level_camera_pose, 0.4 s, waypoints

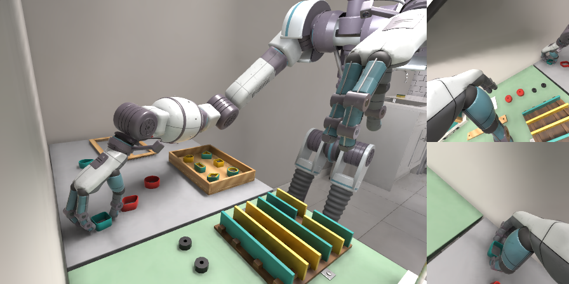R -250 390 482, 0 100 0, -68 0 -73, 40, tips 21 27 153, 34 87 155, 9 88 154. L 228 83 344, 0 100 0, 78 0 63, 119, tips 22 14 152, 30 -130 154, 6 -130 154. Base. Camera 416, 2 34 94, 100 -7 0
R437597370500600500432500427040t500500500i500500500m500500500 L557521336500600500578500563119t500500500i500500500m500500500 B500500500

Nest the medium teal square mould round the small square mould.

R437598370499600500432500427022t500506499i500495499m500497499
